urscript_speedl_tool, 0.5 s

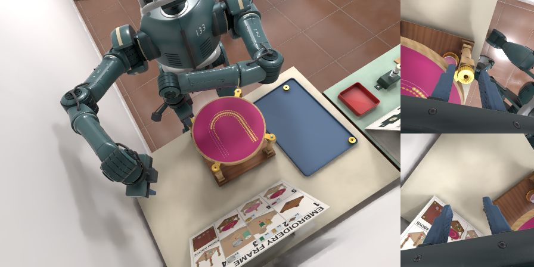R -280 704 147, 0 100 0, 3 0 100, 48. L -200 775 395, -1 100 0, -51 0 86, 37. Base. Camera 982, -17 91 38, 98 18 0

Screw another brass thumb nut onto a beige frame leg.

speedl(in_tool([0.000, 0.000, 0.000, 0.00, 0.00, 0.00]), a=5) # right
rq_move(143) # right
speedl(in_tool([-0.044, -0.004, -0.072, 0.00, 0.00, -0.20]), a=5) # left
rq_move(169) # left
set_base([0.000, 0.000, 0.000])
